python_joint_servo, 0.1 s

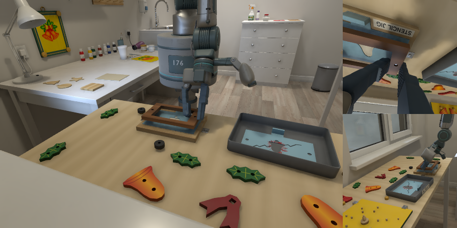R joints -19 53 118 26 -24 1, 595 142 51, 55 -1 -84, 14 99 8, 25. Torso joints 252. Base. Camera 1124 206 340, -85 -24 -47, -25 97 -3
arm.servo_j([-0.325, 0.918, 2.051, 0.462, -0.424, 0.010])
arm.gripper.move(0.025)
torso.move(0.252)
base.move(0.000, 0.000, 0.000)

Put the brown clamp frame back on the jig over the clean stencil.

arm.servo_j([-0.325, 0.929, 2.048, 0.459, -0.431, 0.014])
arm.gripper.move(0.000)
